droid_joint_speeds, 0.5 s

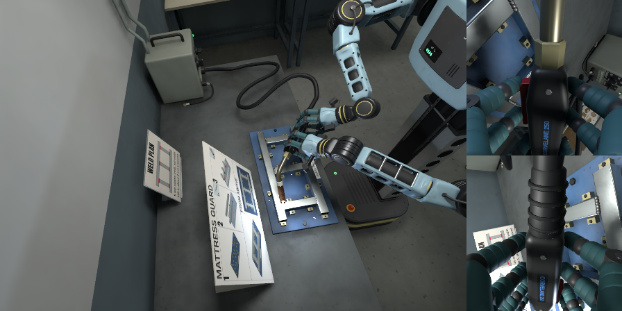R joints 90 -1 -118 95 -137 96 128, 508 -12 966, 74 -34 -58, -54 21 -81, 29, tips 19 -21 130, 19 24 131, -19 22 130, -19 -23 131. L joints 36 38 -50 98 -115 45 2, 559 55 949, 44 -64 -62, 61 -30 74, 39, tips 19 27 130, 19 -28 131, -19 -30 131, -19 26 130. Torso joints 764. Base. Camera 784 523 1668, 0 -54 -84, -99 14 -9

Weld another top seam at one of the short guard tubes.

[-0.01, -0.02, 0.00, -0.02, 0.00, 0.00, 0.00, 0.87, 0.000, 0.000, 0.000, 0.000, 0.000, 0.000, 0.000, 0.000, 0.000, 0.000, 0.000, 0.000, -0.01, 0.02, 0.01, 0.01, 0.01, 0.00, -0.01, 0.78, 0.000, 0.000, 0.000, 0.000, 0.000, 0.000, 0.000, 0.000, 0.000, 0.000, 0.000, 0.000, 0.000, 0.000, 0.000, 0.000]
